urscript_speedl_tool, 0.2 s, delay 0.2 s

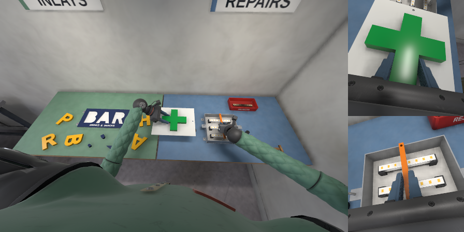R 348 788 488, 3 64 76, 100 0 -3, 12. L -47 736 497, 76 64 -3, -4 0 -100, 48. Base. Camera 860, 0 82 58, 100 0 0

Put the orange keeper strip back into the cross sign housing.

speedl(in_tool([-0.014, 0.001, 0.004, 0.00, 0.00, 0.00]), a=5) # right
rq_move(255) # right
speedl(in_tool([0.000, 0.000, 0.000, 0.00, 0.00, 0.00]), a=5) # left
rq_move(173) # left
set_base([0.000, 0.000, 0.00])
